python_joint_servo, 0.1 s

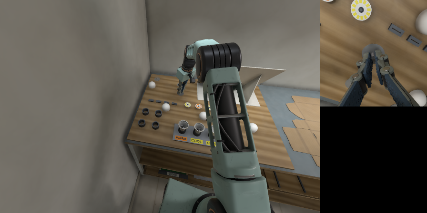R joints -24 56 -8 63 12 56 -39, 649 247 91, 7 9 -99, -80 60 0, 8. Torso joints 381. Base. Camera -7 161 693, 61 22 -77, 34 -94 0
arm.servo_j([-0.427, 0.980, -0.140, 1.103, 0.214, 0.978, -0.688])
arm.gripper.move(0.008)
torso.move(0.381)
base.move(0.000, 0.000, 0.000)

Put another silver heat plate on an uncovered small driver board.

arm.servo_j([-0.463, 0.828, -0.166, 1.348, 0.233, 0.899, -0.713])
arm.gripper.move(0.006)
